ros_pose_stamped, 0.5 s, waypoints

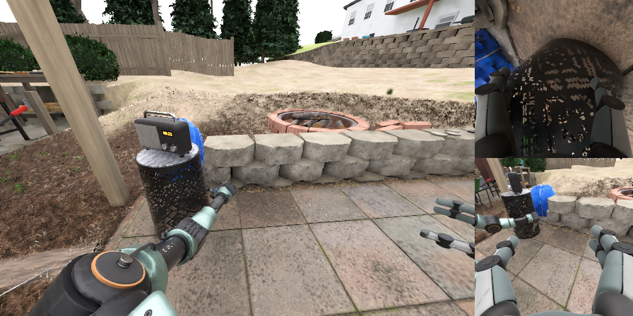R 574 -118 528, 27 94 -21, 96 -27 0, 113, tips 0 -65 146, 12 64 147, -12 65 147. L 557 644 129, -3 67 -74, -56 -62 -55, 124, tips 0 69 147, 12 -74 147, -12 -71 148. Head 40 28. Camera 122 59 803, 67 57 -47, 64 -77 0
right_pose: {position: {x: 0.5741, y: -0.1183, z: 0.5285}, orientation: {x: -0.621, y: -0.469, z: -0.501, w: 0.378}}
right_gripper: {position: 0.1128}
right_thumb: {thumb_x: 0.0000, thumb_y: -0.0654, thumb_z: 0.1459}
right_index: {index_x: 0.0115, index_y: 0.0643, index_z: 0.1468}
right_middle: {middle_x: -0.0115, middle_y: 0.0647, middle_z: 0.1466}
left_pose: {position: {x: 0.5566, y: 0.6435, z: 0.1295}, orientation: {x: -0.893, y: 0.267, z: 0.119, w: 0.342}}
left_gripper: {position: 0.1245}
left_thumb: {thumb_x: 0.0000, thumb_y: 0.0692, thumb_z: 0.1474}
left_index: {index_x: 0.0115, index_y: -0.0741, index_z: 0.1466}
left_middle: {middle_x: -0.0115, middle_y: -0.0706, middle_z: 0.1475}
head: {pan: 0.698, tilt: 0.489}

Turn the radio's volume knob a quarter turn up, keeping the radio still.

right_pose: {position: {x: 0.5742, y: -0.1184, z: 0.5284}, orientation: {x: -0.621, y: -0.469, z: -0.501, w: 0.378}}
right_gripper: {position: 0.1130}
right_thumb: {thumb_x: 0.0000, thumb_y: -0.0653, thumb_z: 0.1460}
right_index: {index_x: 0.0115, index_y: 0.0646, index_z: 0.1467}
right_middle: {middle_x: -0.0115, middle_y: 0.0651, middle_z: 0.1465}
left_pose: {position: {x: 0.5517, y: 0.6465, z: 0.1273}, orientation: {x: -0.895, y: 0.258, z: 0.122, w: 0.344}}
left_gripper: {position: 0.1158}
left_thumb: {thumb_x: 0.0000, thumb_y: 0.0689, thumb_z: 0.1481}
left_index: {index_x: 0.0115, index_y: -0.0743, index_z: 0.1462}
left_middle: {middle_x: -0.0115, middle_y: -0.0562, middle_z: 0.1518}
